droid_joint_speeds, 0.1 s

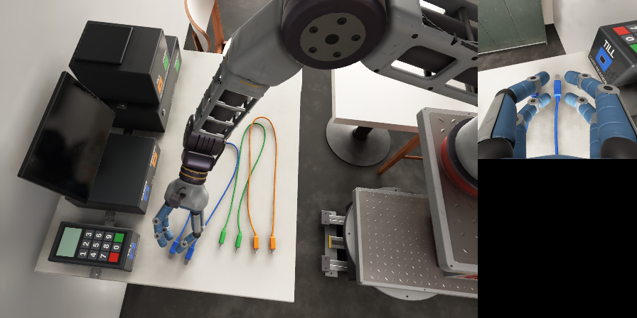R joints 0 67 93 88 53 -65, 841 201 32, 18 80 -58, 97 -22 -1, 21, tips 18 -18 147, 18 18 147, -18 18 147, -18 -18 147. Torso joints 511. Camera 712 311 759, 1 -41 -91, -99 -11 4

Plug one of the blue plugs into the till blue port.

[0.00, 0.01, 0.00, 0.01, 0.00, -0.01, 0.84, 0.000, 0.000, 0.000, 0.000, 0.000, 0.000, 0.000, 0.000, 0.000, 0.000, 0.000, 0.000, 0.000]
